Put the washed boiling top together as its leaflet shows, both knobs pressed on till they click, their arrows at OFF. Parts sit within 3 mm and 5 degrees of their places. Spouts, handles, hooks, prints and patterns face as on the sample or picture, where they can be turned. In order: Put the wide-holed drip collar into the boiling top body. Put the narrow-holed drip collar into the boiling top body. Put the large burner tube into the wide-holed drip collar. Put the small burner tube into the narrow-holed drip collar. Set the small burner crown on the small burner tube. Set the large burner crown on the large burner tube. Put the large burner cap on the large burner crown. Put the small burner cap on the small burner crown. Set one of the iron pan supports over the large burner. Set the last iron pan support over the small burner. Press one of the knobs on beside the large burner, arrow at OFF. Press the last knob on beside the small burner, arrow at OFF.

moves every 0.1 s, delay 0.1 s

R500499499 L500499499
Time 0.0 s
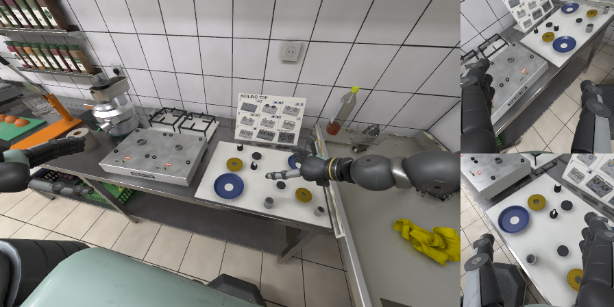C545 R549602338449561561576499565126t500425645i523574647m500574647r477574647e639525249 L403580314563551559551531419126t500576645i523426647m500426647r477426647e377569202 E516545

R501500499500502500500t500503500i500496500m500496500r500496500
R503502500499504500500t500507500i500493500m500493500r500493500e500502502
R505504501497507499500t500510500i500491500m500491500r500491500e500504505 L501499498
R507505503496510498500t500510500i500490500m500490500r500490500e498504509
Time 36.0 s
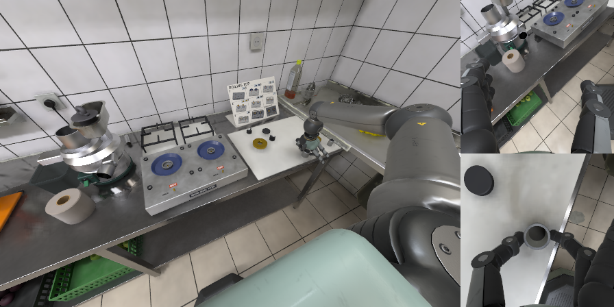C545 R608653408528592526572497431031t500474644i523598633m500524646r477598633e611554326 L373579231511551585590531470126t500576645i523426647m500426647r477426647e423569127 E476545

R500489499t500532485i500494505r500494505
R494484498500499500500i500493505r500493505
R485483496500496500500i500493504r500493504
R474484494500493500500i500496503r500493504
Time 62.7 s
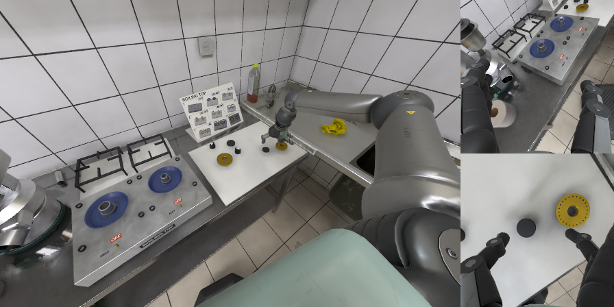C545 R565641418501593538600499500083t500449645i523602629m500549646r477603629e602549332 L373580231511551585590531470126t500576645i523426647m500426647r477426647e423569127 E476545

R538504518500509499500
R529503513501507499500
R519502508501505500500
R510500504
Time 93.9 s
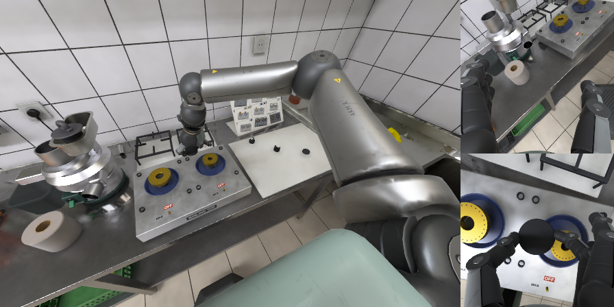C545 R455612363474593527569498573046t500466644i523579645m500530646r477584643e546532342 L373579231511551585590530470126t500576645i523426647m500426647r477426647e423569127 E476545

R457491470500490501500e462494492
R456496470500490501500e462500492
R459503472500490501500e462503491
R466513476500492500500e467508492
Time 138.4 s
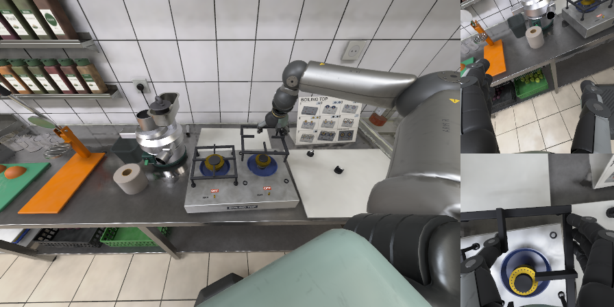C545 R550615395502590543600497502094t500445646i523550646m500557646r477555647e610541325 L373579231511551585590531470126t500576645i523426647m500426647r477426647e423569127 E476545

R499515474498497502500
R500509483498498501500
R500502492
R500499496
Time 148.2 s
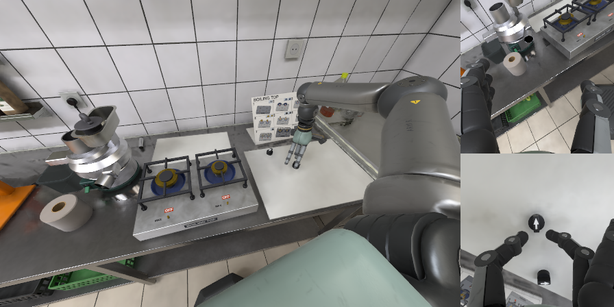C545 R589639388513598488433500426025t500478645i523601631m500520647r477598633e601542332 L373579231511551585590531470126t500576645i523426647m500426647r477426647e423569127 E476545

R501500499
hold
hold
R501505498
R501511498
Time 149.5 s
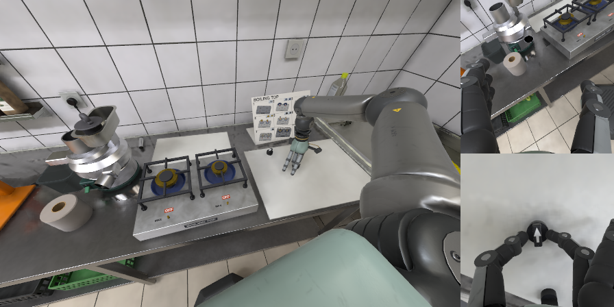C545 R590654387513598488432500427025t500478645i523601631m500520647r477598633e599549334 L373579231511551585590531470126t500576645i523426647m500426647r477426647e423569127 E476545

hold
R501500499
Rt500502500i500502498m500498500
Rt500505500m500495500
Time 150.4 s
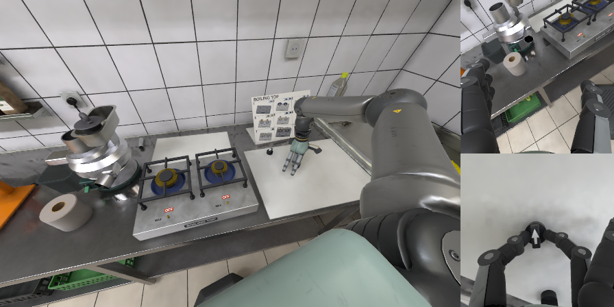C545 R590653387513598488432500427018t500481645i523600632m500517647r477598633e600549334 L373579231511551585590531470126t500576645i523426647m500426647r477426647e423569127 E476545

Rt500532482i500495504m500454468r500497502
R500498500i500494504r500495504
R500491499i500496503r500494505
R500482499500499500500i500498502r500493505
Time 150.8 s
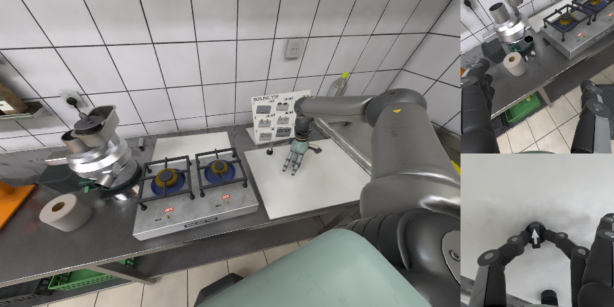C545 R590653387513598488432500427017t500481645i523591639m500517647r477595636e599549334 L373579231511551585590531470126t500576645i523426647m500426647r477426647e423569127 E476545

R497470498500498500500r500496503
R493461495500497500500i500499500r500497502
R485456491500493500500
R477455487500488500500i500497502e503474493
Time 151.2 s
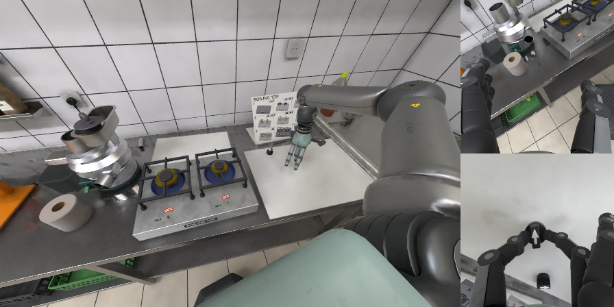C545 R587639386513598489435500424017t500481645i523588640m500517647r477589640e602544331 L373579231511551585590531470126t500576645i523426647m500426647r477426647e423569127 E476545

R471460484500485500500i500495503r500499501e498469494
R466466481500483500500e495470495
R464474479499482500500e493476497
R463478480499481500500r500500499e491480499
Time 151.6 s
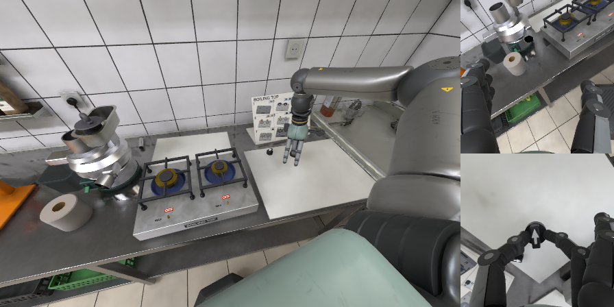C545 R574623379516598493455501411017t500481645i523584643m500517647r477588641e603532328 L373579231511551585590530470126t500576645i523426647m500426647r477426647e423569127 E476545

R465483480499482500500e490484500
R465486480500482500500e490487501
R464488480500482501500i500498501e488488502
R463490480499481501500e484484502
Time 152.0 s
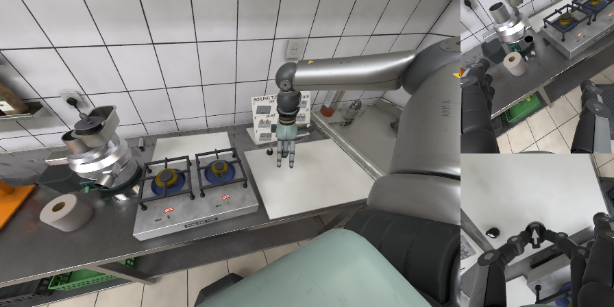C545 R556616369518598498485501401017t500481645i523583643m500517647r477584643e598523328 L373579231511551585590531470126t500576645i523426647m500426647r477426647e423569127 E476545

R464492480499481500500e480480502
R465493480500482500500e480482502
R465494480500482501500e481487503
R465495480499482501500e480490504
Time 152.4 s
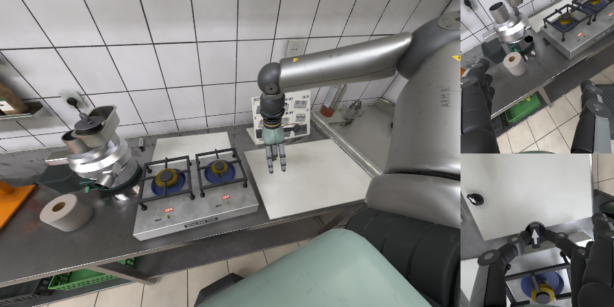C545 R540613360518598503514501401017t500481645i523582644m500517647r477584643e589516329 L373579231511551585590530470126t500576645i523426647m500426647r477426647e423569127 E476545

R465496480499482501500e478491505
R465496480500482500500e476490504
R464495480500481501500e474490503
R464495480500481501500
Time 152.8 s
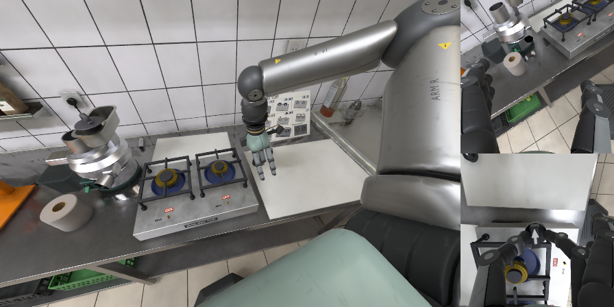C545 R525611351517598508541500409017t500481645i523582644m500516647r477584643e578511330 L373579231511551585590530470126t500576645i523426647m500426647r477426647e423569127 E476545

R465495480500481501500
R465495480499481500500
R466495481499482500500
R465496481500482501500e470491498
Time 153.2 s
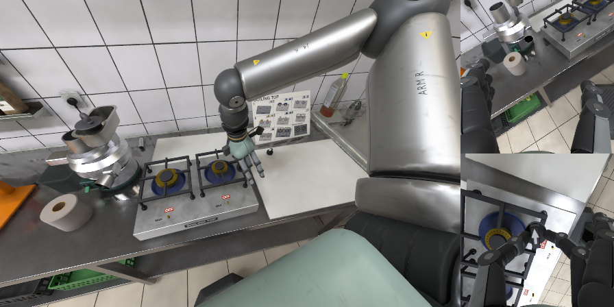C545 R511609344515598511562500422017t500481645i523582644m500516647r477584643e569509331 L373579231511551585590530470126t500576645i523426647m500426647r477426647e423569127 E476545

R465496481500482501500e470491497
R465495480500481501500e469492496
R466495480500481500500
R466495481500482500500
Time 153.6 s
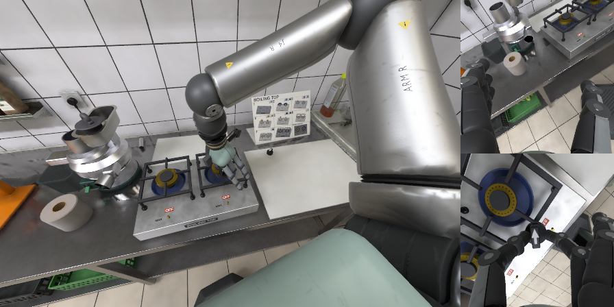C545 R493607334510598515584500445017t500481645i523582644m500516647r477584643e552504329 L373579231511551585590530470126t500576645i523426647m500426647r477426647e423569127 E476545

R465496481499482501500
R465497480499481501500
R466499480500481500500
R466500481500482501500e469497489
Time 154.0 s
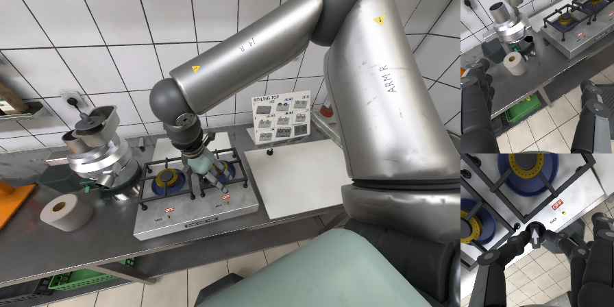C545 R477606325506598517596499471017t500481645i523582644m500516647r477584643e539503326 L373579231511551585590530470126t500576645i523426647m500426647r477426647e423569127 E476545

R466502481500482501500
R465504480500481501500
R465508480500481500500e468510495
R466513481500482500500e467513495
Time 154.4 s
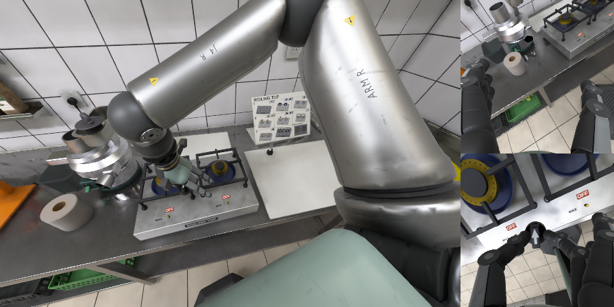C545 R461609316501598518600499499017t500481645i523582644m500516647r477584643e525504322 L373579231511551585590530470126t500576645i523426647m500426647r477426647e424569128 E476545

R467521482500483501500e467514493
R470528483500483501500
R478532487500487501500
R487533491500492501500
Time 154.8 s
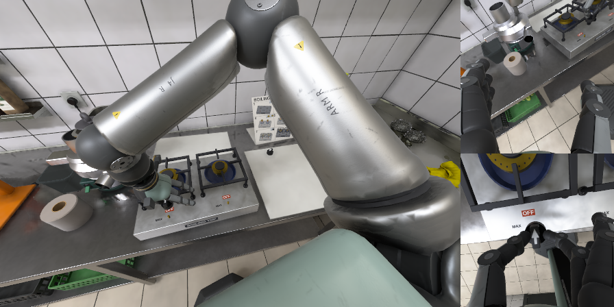C545 R448620309496598517597500523017t500481645i523582644m500516647r477584643e512511319 L373579231511551585590530470126t500576645i523426647m500426647r477426647e424569128 E476545

R494528495
R499518498500499500500
R501508499
hold
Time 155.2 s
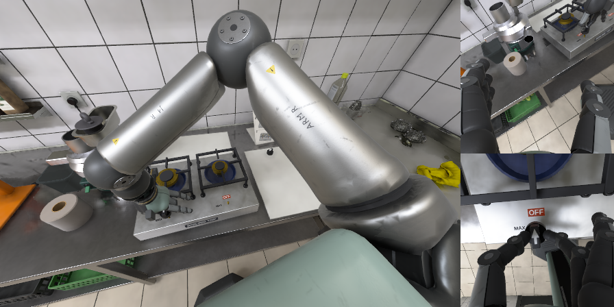C545 R446629308496598517596499526017t500481645i523582644m500516647r477584643e507517319 L373579231511551585590530470126t500576645i523426647m500426647r477426647e424569127 E476545

R502499499500500501500
hold
hold
hold
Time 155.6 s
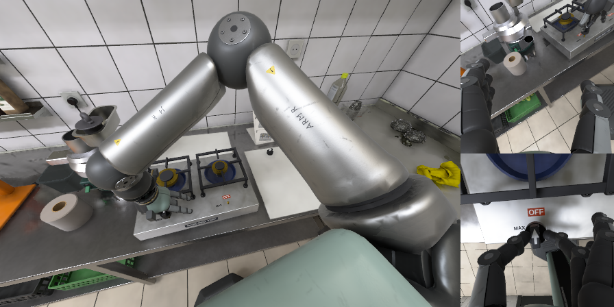C545 R446629307495598517596500526017t500481645i523582644m500516647r477584643e507517319 L373579231511551585590530470126t500576645i523426647m500426647r477426647e424569127 E476545

hold
R502499500
R502499501
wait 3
R502504499
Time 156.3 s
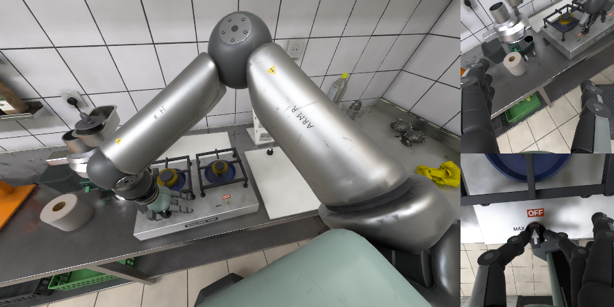C545 R446629308495598517596500526017t500481645i523582644m500516647r477584643e507517320 L373579231511551585590530470126t500576645i523426647m500426647r477426647e424569127 E476545

R503508498500501500500
R503509498
R502508499
R501508500
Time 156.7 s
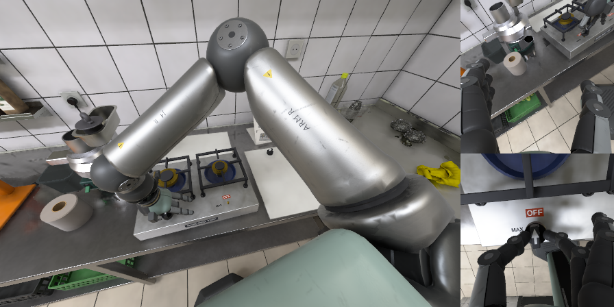C545 R447632307495598517597500526017t500481645i523582644m500516647r477584643e507519320 L373579231511551585590530470126t500576645i523426647m500426647r477426647e424569127 E476545

R501508500
R501507499
R501506499
R502505500
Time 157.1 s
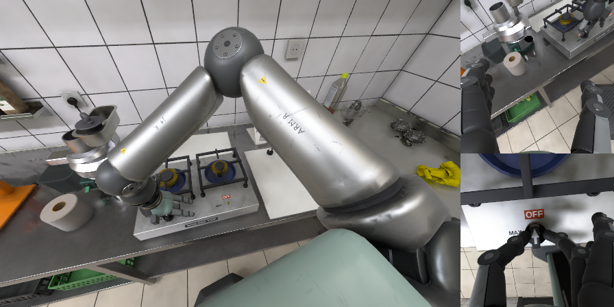C545 R447636308496598517597500525017t500481645i523582644m500517647r477584643e505522320 L373579231511551585590530470126t500576645i523426647m500426647r477426647e424569127 E476545

R502507500
R502509500
R502511500
hold
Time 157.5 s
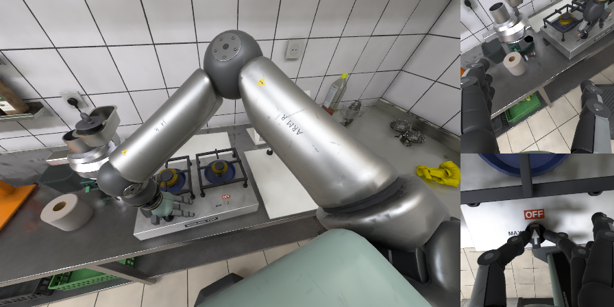C545 R446637308495598517597500525017t500482645i523582644m500517647r477584643e504522321 L373579231511551585590531470126t500576645i523426647m500426647r477426647e423569128 E476545

hold
R502507500
R502503500
R502500500
R502497500
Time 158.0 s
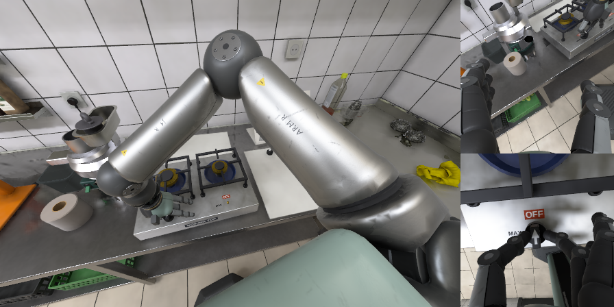C545 R446637308495598517597500525017t500482645i523582644m500517647r477584643e505522321 L373579231511551585590530470126t500576645i523426647m500426647r477426647e423569128 E476545

R502496500
hold
hold
R501498500t500529484i500501499m500457471r500506496
R501499500499500500500t500517492i500509494m500473486r500507496
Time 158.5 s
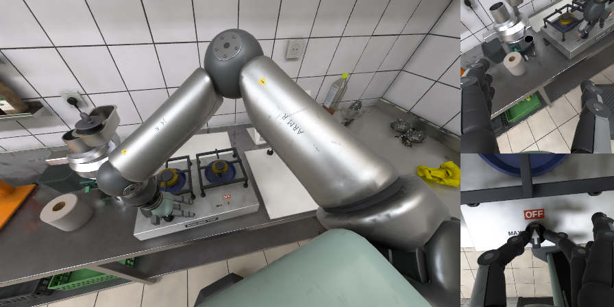C545 R447637307496598517597500525017t500482645i523582644m500517647r477584643e505522321 L373579231511551585590530470126t500576645i523426647m500426647r477426647e424569127 E476545

Rt500503499i500517489m500494497r500513491
Rt500497500i500518487m500503499r500517487
hold
Rt500497500m500504500r500507494
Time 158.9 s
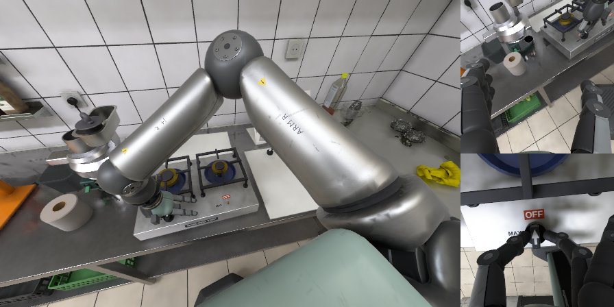C545 R447636308496599516597500525020t500480645i523598633m500518646r477600632e505522321 L373579231511551585590530470126t500576645i523426647m500426647r477426647e424569127 E476545

Rt500499500m500502500r500503497
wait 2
Ri500504496
R502495499t500499500m500501500
R502488499
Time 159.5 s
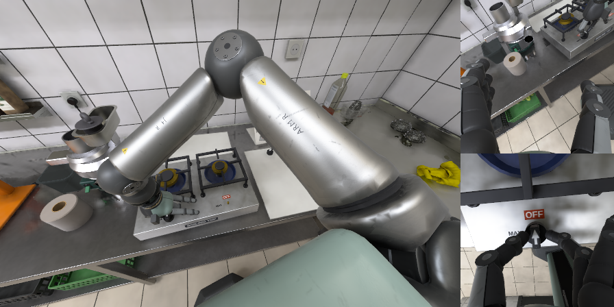C545 R447636308496599516597500525023t500479645i523598634m500520646r477602629e505522321 L373579231511551585590530470126t500576645i523426647m500426647r477426647e424569127 E476545

R503477501e506484496
R505468504500501500500i500504496e512477496
R511463509500503500500
R520464516499505500500
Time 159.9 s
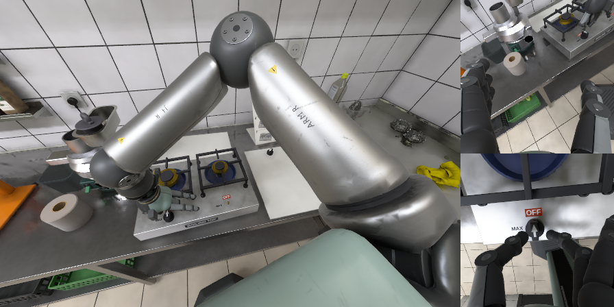C545 R448626309496599516597500524025t500478645i523597634m500521646r477602629e512513320 L373579231512551585590530470126t500576645i523426647m500426647r477426647e424569127 E476545

R528470524498507500500
R535478530498508499500i500504497
R539485534499509499500
R540492534499510500500
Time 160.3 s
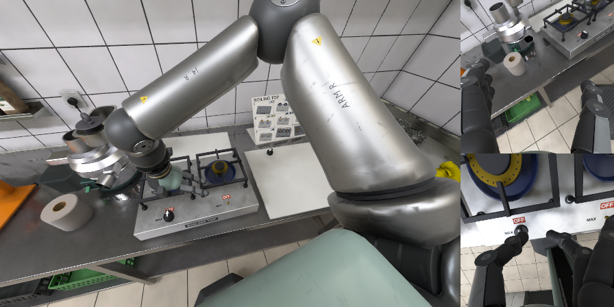C545 R458615319498599515599500515025t500478645i523597634m500521646r477602629e524508325 L373579231511551585590530470126t500576645i523426647m500426647r477426647e424569127 E476545

R541496535498510500500i500504496e540499511
R541499535498510500500
R542501536499510500500i500504497
R542503536499510499500i500502498
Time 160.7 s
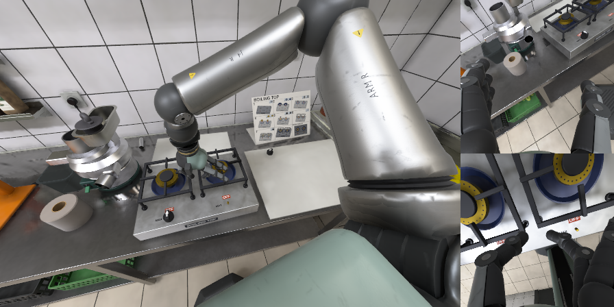C545 R475612334499599512600501500025t500478645i523599632m500521646r477602629e543507330 L373579231511551585590530470126t500576645i523426647m500426647r477426647e424569127 E476545

R541504535498511499500i500503497
R540504534498510500500
R541504535499510500500e536515507
R541504535499510500500
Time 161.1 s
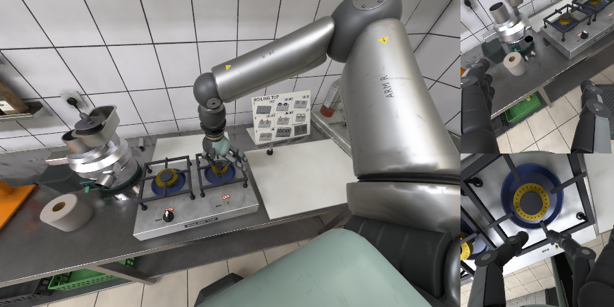C545 R495614353502600509599500483025t500478645i523602629m500521646r477602629e563513335 L373579231511551585590530470126t500576645i523426647m500426647r477426647e423569127 E476545

R541504535499510500500
R541503535499510500500
R541504535499510500500
R541504535499511501500
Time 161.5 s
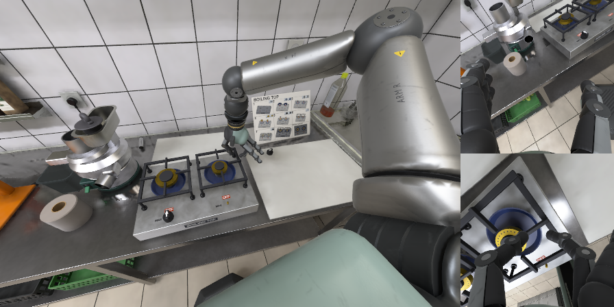C545 R510616367502600506595500470025t500478645i523603629m500521646r477602629e572517335 L373579231511551585590530470126t500576645i523426647m500426647r477426647e423569127 E476545

R540504535499510501500
R542504535499510500500e515515502
R541504535499510500500
R541505535499510501500
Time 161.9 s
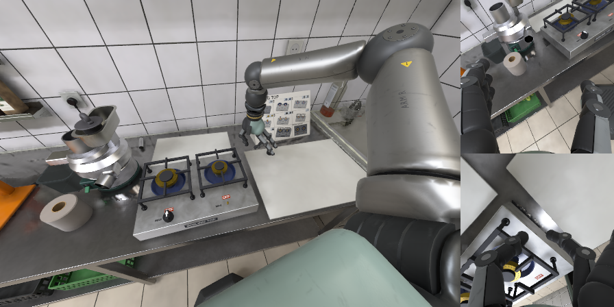C545 R527618383502600504590500455025t500478645i523603629m500521646r477602629e580523336 L373579231511551585590530470126t500576645i523426647m500426647r477426647e423569127 E476545

R540507534499510501500
R539511534500510500500
R538516533500510500500e494521509
R536522531499509501500e491527511
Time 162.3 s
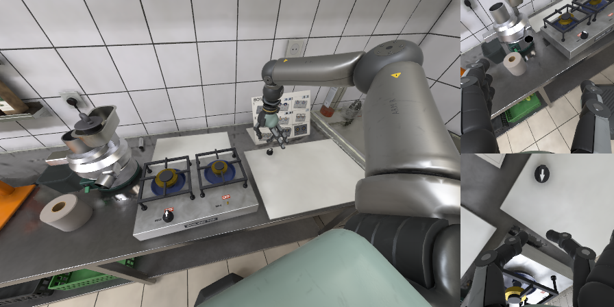C545 R544622399501600501582500442025t500478645i523603629m500521646r477602629e581528337 L373579231511551585590531470126t500576645i523426647m500426647r477426647e423569127 E476545

R530528526499507501500e489527510
R521531518500505500500e490529509
R513528510501504500500
R506521504501502500500
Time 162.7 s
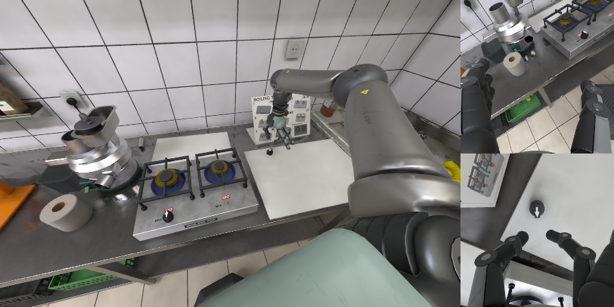C545 R557634410500600499575499434025t500478645i523603629m500521646r477602629e577541342 L373579231511551585590531470126t500576645i523426647m500426647r477426647e423569127 E476545

R502512501
hold
hold
hold
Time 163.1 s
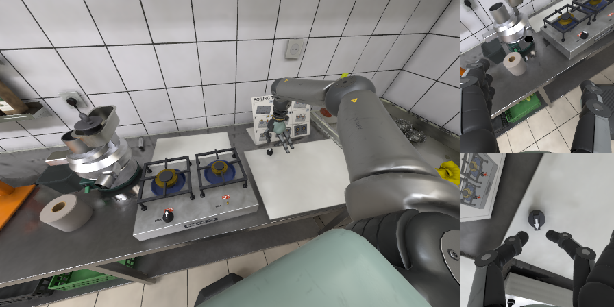C545 R559640412500600500574500432025t500478645i523603629m500521646r477602629e576545343 L373579231511551585590531470126t500576645i523426647m500426647r477426647e423569127 E476545

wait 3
R500499498
hold
R500499499
hold
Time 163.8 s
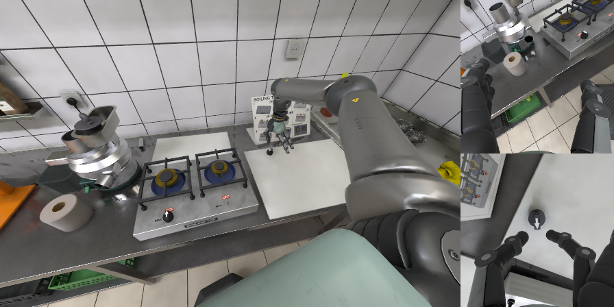C545 R558640412500600500574500432025t500478645i523603629m500521646r477602629e576545343 L373579231511551585590531470126t500576645i523426647m500426647r477426647e423569127 E476545

hold
R500505499
R500511499
R500517500500501500500e497517503
R500521500
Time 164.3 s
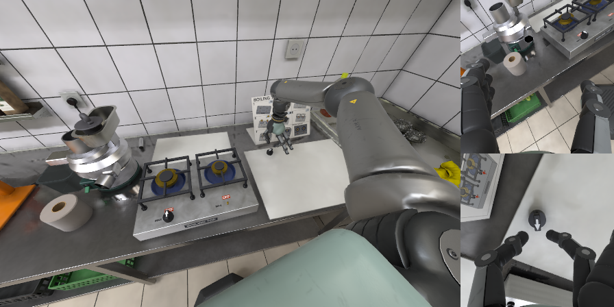C545 R558643412500600500574500432025t500478645i523603629m500521646r477602629e576546343 L373579231511551585590531470126t500576645i523426647m500426647r477426647e423569127 E476545

R501521499
R501516499
R501512499
R500508499
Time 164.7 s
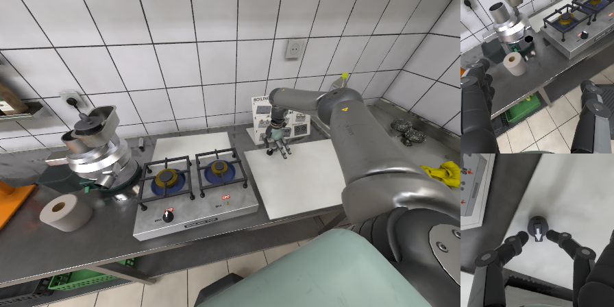C545 R558651412500600500573500432025t500478645i523603629m500521646r477602629e574553343 L373579231511551585590530470126t500576645i523426647m500426647r477426647e423569127 E476545

R500505499
R501501499
hold
hold
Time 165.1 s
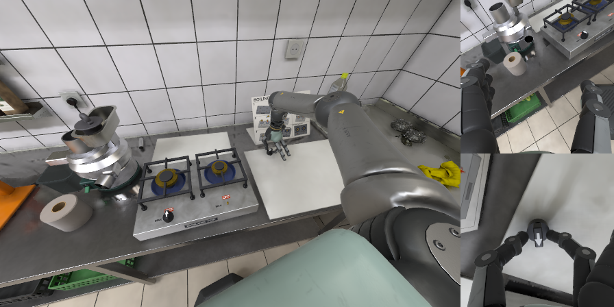C545 R558654412500600500573500432025t500478645i523603629m500521646r477602629e574555344 L373579231511551585590530470126t500576645i523426647m500426647r477426647e423569127 E476545

hold
Rm500500501
hold
Rt500501500
Rt500504500m500497500
Rt500505500m500495500
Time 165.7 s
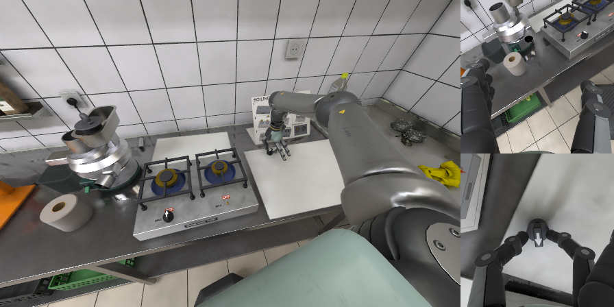C545 R558654412500600500573500432024t500478645i523603629m500520647r477602629e574555344 L373579231511551585590531470126t500576645i523426647m500426647r477426647e423569127 E476545

Rt500505500m500495500
Rt500505500m500495500
Rt500505500m500495500
R501500499t500500499m500495500
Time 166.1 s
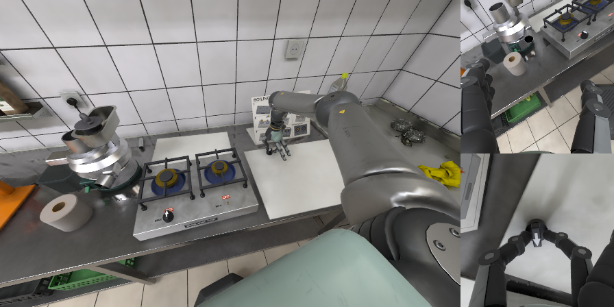C545 R558654412500600500573500432015t500483645i523603629m500516647r477602629e574555344 L373579231511551585590531470126t500576645i523426647m500426647r477426647e423569127 E476545

Rt500499500m500495500
Rt500509497i500499501m500488495r500499501
Rt500522491i500495504m500472484r500495504
Rt500532482i500494505m500459470r500494505
R501494499t500533480i500494505m500459469r500494505
